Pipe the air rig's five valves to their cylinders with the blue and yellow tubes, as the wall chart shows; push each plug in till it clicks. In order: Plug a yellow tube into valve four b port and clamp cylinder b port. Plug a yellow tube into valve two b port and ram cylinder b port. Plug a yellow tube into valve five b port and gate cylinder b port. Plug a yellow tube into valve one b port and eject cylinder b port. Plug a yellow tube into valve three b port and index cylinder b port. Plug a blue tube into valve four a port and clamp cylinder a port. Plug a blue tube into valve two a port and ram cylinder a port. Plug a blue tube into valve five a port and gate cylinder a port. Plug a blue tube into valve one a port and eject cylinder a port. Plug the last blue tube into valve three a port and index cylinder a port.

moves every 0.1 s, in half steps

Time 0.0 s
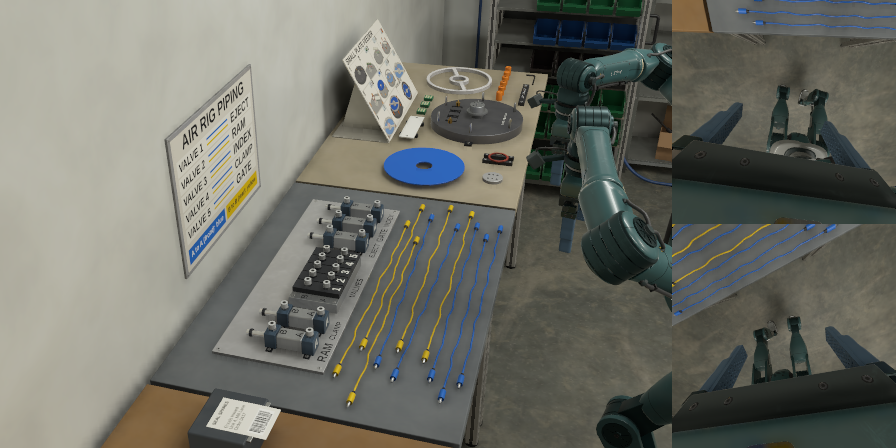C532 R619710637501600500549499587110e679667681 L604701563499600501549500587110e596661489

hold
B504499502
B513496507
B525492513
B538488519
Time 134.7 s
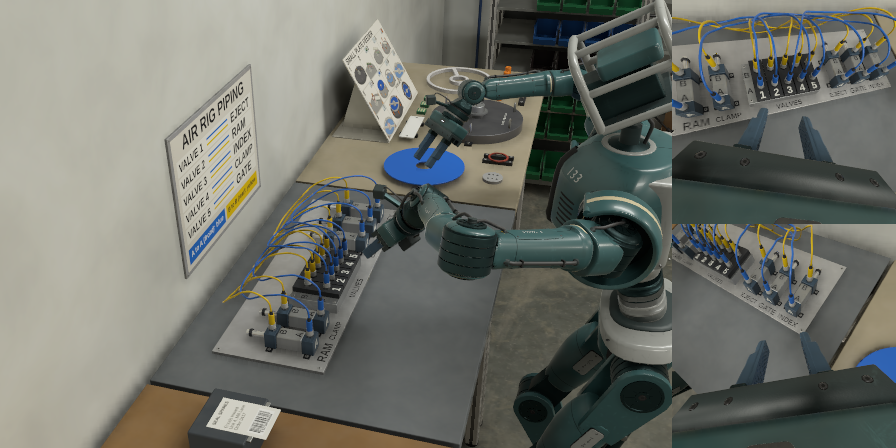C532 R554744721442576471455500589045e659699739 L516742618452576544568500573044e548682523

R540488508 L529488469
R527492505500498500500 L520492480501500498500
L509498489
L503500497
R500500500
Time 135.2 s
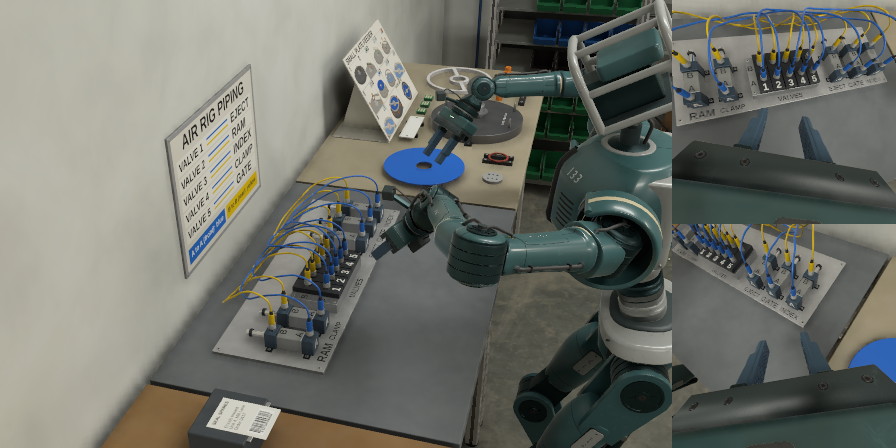C532 R559743722442576470454500589045e666700738 L520740615453576545568499573044e551681517

hold
hold
hold
hold
hold
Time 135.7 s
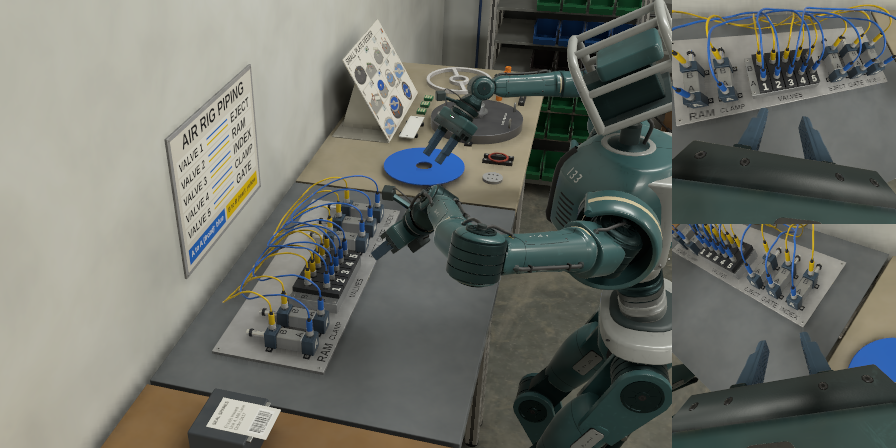C532 R559743722442576470454500589045e666700738 L520741615453576544568499573044e551681517

hold
hold
hold
hold
hold
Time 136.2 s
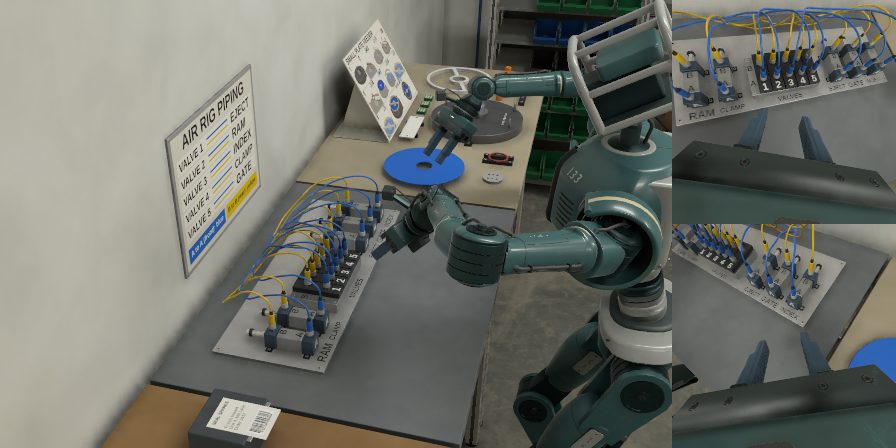C532 R559743722442576470454500589045e666700738 L520741615453576544568499573044e551681517

done
